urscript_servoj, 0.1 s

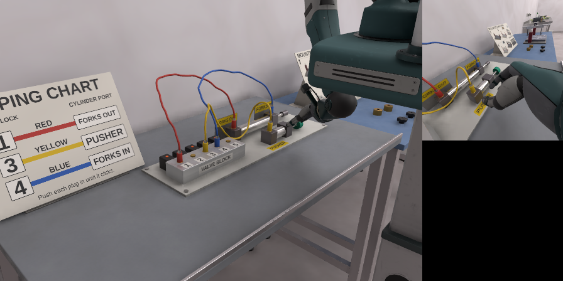R joints 35 84 136 -99 63, 360 -165 963, 75 13 -65, 17 -99 0, 13, tips 15 27 124, 16 67 125, 7 44 74. Torso joints 900. Base. Camera -224 851 1403, 62 -67 -41, -74 -68 1
servoj([0.6114, 1.4642, 2.3764, -1.7254, 1.0928])
rq_move(221)
set_thumb([0.015, 0.027, 0.124])
set_index([0.016, 0.067, 0.125])
set_middle([0.007, 0.044, 0.074])
set_torso([0.900])
set_base([0.000, 0.000, 0.0000])

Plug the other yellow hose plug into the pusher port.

servoj([0.6186, 1.5292, 2.4230, -1.8372, 1.0936])
rq_move(222)
set_thumb([0.016, 0.027, 0.124])
set_index([0.015, 0.067, 0.125])
set_middle([0.006, 0.044, 0.073])
set_base([0.000, 0.000, -0.0001])
